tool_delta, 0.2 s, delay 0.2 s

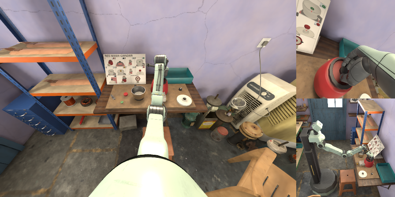R 110 513 738, 0 100 1, 40 -1 91, 24, tips 19 33 148, 31 77 150, 8 76 149, -13 50 71. Base. Head 0 46. Camera 665, 0 72 70, 100 0 0

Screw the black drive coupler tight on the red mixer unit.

R502501501499498573485t503508499i499496499m500498499r500501497 B500500500 E499500
